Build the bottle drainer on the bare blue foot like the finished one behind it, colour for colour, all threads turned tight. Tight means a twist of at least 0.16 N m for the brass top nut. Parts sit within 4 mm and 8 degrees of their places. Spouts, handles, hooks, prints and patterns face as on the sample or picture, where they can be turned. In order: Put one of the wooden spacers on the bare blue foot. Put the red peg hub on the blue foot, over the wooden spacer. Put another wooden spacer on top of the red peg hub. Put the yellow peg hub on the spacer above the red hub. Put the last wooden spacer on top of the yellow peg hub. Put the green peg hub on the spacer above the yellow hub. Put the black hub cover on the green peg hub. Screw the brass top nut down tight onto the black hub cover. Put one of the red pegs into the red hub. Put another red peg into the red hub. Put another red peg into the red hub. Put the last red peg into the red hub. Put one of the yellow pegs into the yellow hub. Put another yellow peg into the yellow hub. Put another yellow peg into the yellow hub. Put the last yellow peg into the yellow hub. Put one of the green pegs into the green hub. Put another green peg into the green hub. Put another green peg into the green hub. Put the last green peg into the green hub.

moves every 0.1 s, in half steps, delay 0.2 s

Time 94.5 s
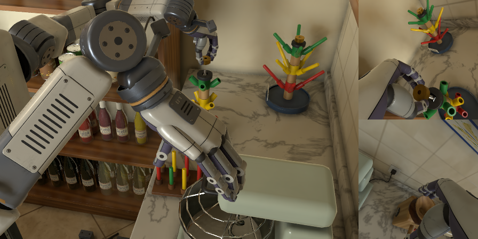C539 R505603349500600500593500464096t515488623i521606624m504606625r487607622l472604602e428598311 L519660524502600499433500425025t515473624i524434626m506433625r490457556l478459551e432633549

L500520500
L500518500
L500516500500504500500
L500510500500528500500e474530501
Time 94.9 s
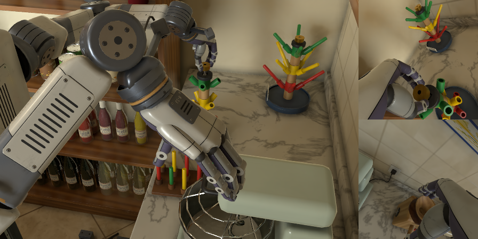C539 R505603349500600500593500464096t515488623i521606624m504606625r487607622l472604602e428598311 L519665524502600499433501425025t515473624i524434626m506433625r490457556l478459551e431635549

L499504502500556500500e458550499
L499502502498572499500
L499502502498574499500
L500502500501574498500
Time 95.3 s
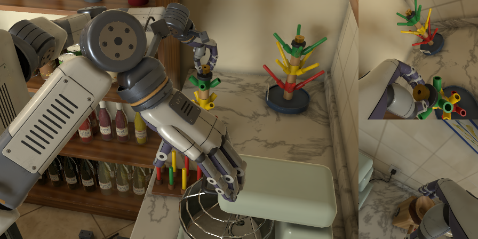C539 R505603349500600500593500464096t515488623i521606624m504606625r487607622l472604602e428598311 L519667524502600499417501444025t516473624i524434626m506433625r490457556l478459551e425642549

L500502500501574498500e477518498
L500502500500572500500
L500502500500572500500
L500502500500572500500
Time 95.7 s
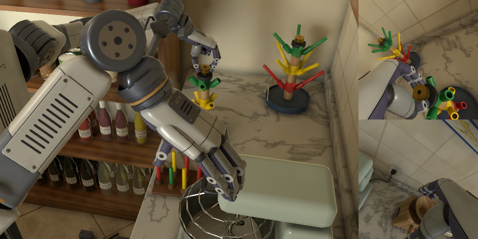C539 R505603349500600500593500464096t515488623i521606624m504606625r487607622l472604602e428598311 L519667524502600498400502493025t516473624i524434626m506433625r490457556l478459551e420647549

L500502500500572500500
L500502500500574500500
L500502500500576500500
L500502500500578500500
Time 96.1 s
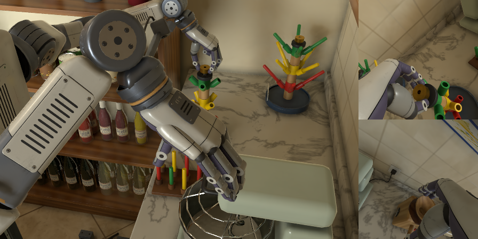C539 R505603349500600500593500464096t515488623i521606624m504606625r487607622l472604602e428598311 L519667524500600497409501542025t516473624i524434626m506433625r490457556l478459551e423646549

L500504500500580500500
L501504498500580500500e550428502
L500504497500580500500
L498504499500574500500
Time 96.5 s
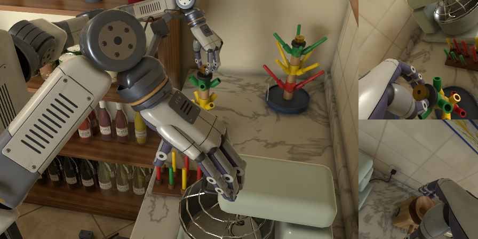C539 R505603349500600500593500464096t515488623i521606624m504606625r487607622l472604602e428598311 L519667524499600497445502583025t516473624i524434626m506433625r490457556l478459551e432636549

L499502502502566501500e556358484
L498502503502564501500
L500502500503570500500
L500502500500580500500
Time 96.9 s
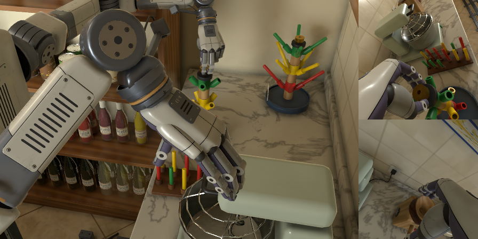C539 R505603349500600500593500464096t515488623i521606624m504606625r487607622l472604602e428598311 L519667524497600498492502600025t515473624i524433626m506433625r490457556l478459551e444609546

L498504499500588500500
L498504499500596500500
L498502499502604501500
L498502499502608501500
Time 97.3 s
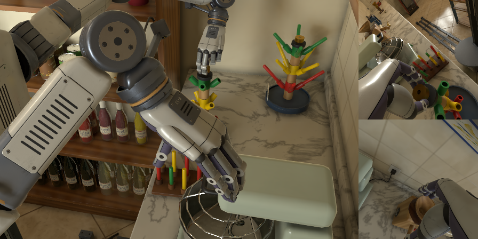C539 R505603349500600500593500464096t515488623i521606624m504606625r487607622l472604602e428598312 L519667524498600500547501588025t515473624i524434626m506433625r490457556l478459551e460600533

L498502499502600501500e540482450
L498502499502566501500
L497502500502528501500
L499502502500506500500
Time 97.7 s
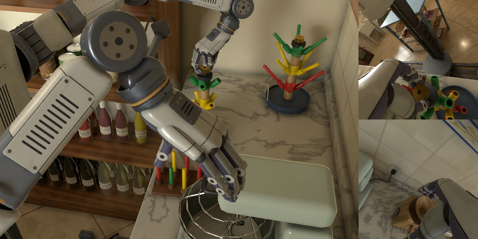C539 R505603349500600500593500464096t515488623i521606624m504606625r487607622l472604602e428598311 L519667524498600502593502537025t516474624i524434626m506433625r490457556l478459551e469597523

hold
hold
L498502499500494497500t500488498i499507498m500505499
L500500500496482495500t500496499i500502499m500502499
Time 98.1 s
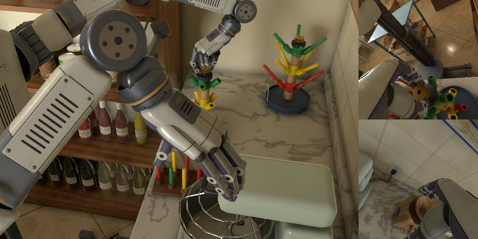C539 R505603349500600500593500464096t515488623i521606624m504606625r487607622l472604602e428598311 L519667524498600502595502531025t516474624i524434626m506434625r490457556l478459551e469597522

L499500502496448495500t500501500i500499500m500499500
L500500500500414497500t500503500i500496500m500497500
L500500500500396500500m500497500
L500500500500392500500
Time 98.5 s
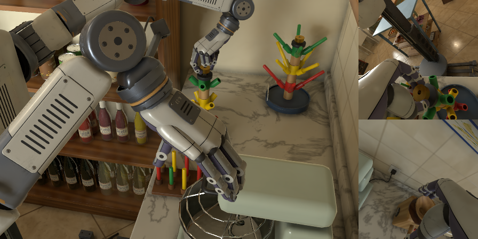C539 R505603349500600500593500464096t515488623i521606624m504606625r487607622l472604602e428598311 L519667524500600500585500553028t516476624i525433626m506432625r490457556l478459551e465598528

L498500503500392500500i500497500r500500501l500500501
L498500503498398499500
L497500500498412499500m500499500r500502503
L500502497498426499500r500502503l500500502
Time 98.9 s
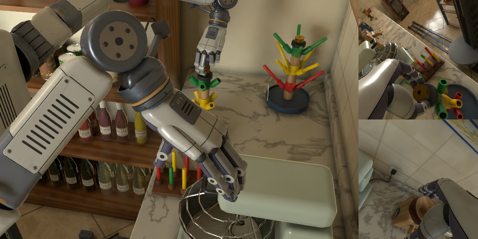C539 R505603349500600500593500464096t515488623i521606624m504606625r487607622l472604602e428598311 L519667524499600501526499597033t516477624i524429626m506430625r490457557l478459552e449604542

L504502495500428500500i499500500r500502503e437650525
L505502496500418500500r500500502
L500500503500406500500r500500502l500500502
L499498502500402500500t500499500
